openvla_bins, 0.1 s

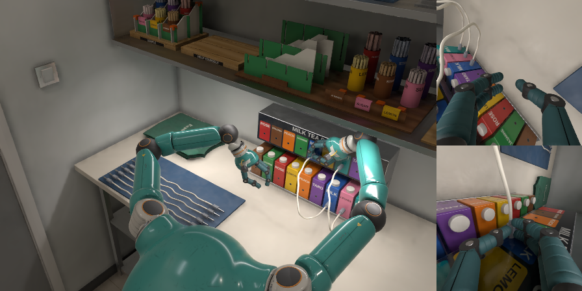R 365 40 1487, -53 26 81, -54 -83 -8, 1, tips 0 -5 140, 12 12 146, -12 14 147. L 165 140 1470, 55 77 31, -82 42 40, 20, tips 0 19 145, 12 -18 146, -12 -18 147. Base. Camera 1060, 0 -83 -55

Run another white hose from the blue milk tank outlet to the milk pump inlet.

128 128 127 129 129 128 0 128 117 136 128 138 134 128 138 134 128 128 128 128 128 128 40 128 128 128 128 128 128 128 128 128 128 128 128
